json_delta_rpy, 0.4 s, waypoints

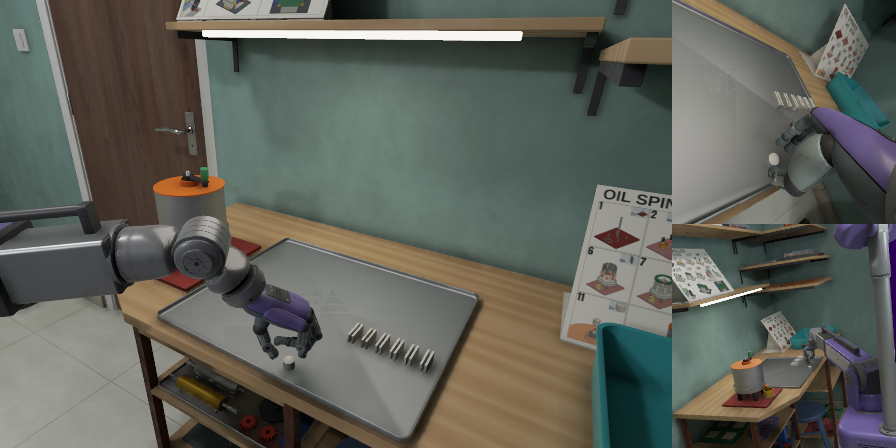R 523 -514 41, 0 0 -100, 75 -66 0, 29, tips 15 26 122, 24 69 123, 6 70 122, -8 31 78, -18 32 70. Base. Camera 138 -869 484, 76 52 -39, 58 -81 3

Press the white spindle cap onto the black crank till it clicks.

{"arm": {"position": {"x": 1.7, "y": -0.3, "z": -20.0}, "rotation": {"roll": 0.0, "pitch": 0.0, "yaw": -0.5}, "thumb": {"thumb_x": 0.1, "thumb_y": 0.0, "thumb_z": 0.0}, "index": {"index_x": 0.0, "index_y": 0.1, "index_z": 0.0}, "middle": {"middle_x": 0.0, "middle_y": 0.1, "middle_z": 0.0}, "ring": {"ring_x": 0.0, "ring_y": -0.3, "ring_z": -1.3}, "little": {"little_x": 0.2, "little_y": 0.3, "little_z": 0.7}}, "base": {"forward": 0.0, "left": -0.1, "turn_left": 0.0}}
